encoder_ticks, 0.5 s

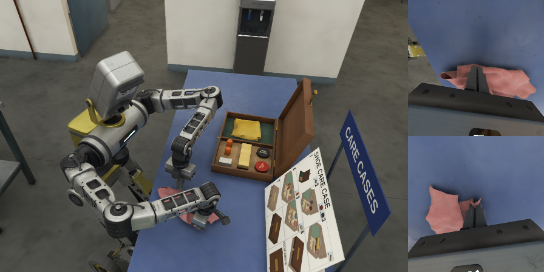R joints 96 27 -98 80 103 -91 -131, 483 -123 14, -14 0 -99, 5 -100 -1, 2. L joints 103 19 -97 114 100 -77 3, 337 -5 36, 1 -10 -99, 100 0 1, 2. Torso joints 281. Base. Camera 744 -717 1037, -30 69 -66, 91 42 3
3140,2353,932,2958,3217,1015,562,2,3223,2268,939,3342,3181,1176,2081,2,281,0,0,2048

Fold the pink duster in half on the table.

3159,2357,947,2960,3232,988,576,0,3243,2273,965,3337,3212,1152,2074,1,281,0,0,2048
